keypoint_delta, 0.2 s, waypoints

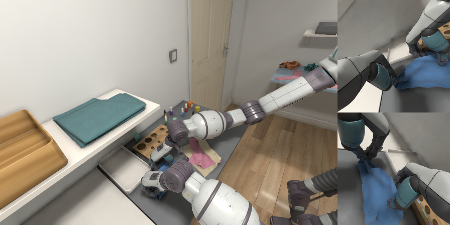R -93 730 538, 11 99 0, -99 11 -6, 51, tips 22 22 153, 30 94 155, 6 94 154. L -125 701 391, -7 100 3, 94 7 -35, 0, tips 19 -53 150, 26 -70 154, 6 -66 153. Base. Camera 755, -5 57 82, 100 9 0

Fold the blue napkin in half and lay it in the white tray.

R492502499511494501521502502t500500500i500500500m500501500 L501500500498501500498500500t507471486i504524489m501509495 B501500500
